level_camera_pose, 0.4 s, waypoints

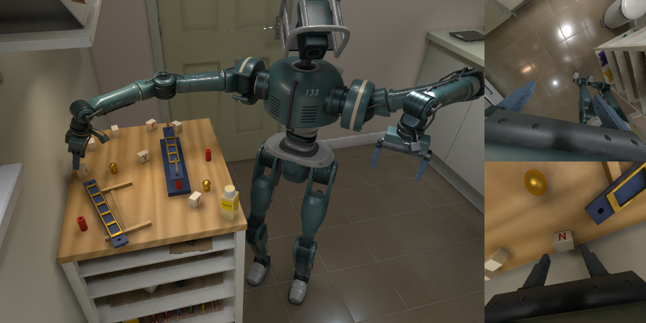R -573 792 1025, -29 96 -2, 6 0 -100, 60. L 454 636 803, 0 100 0, -90 0 44, 110. Base. Camera 1845, 1 61 79, 100 -2 0
R357698506471596498506500400060 L614659451500600500410500544110 B500500500

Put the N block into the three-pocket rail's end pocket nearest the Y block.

R357708506470595498506500400053
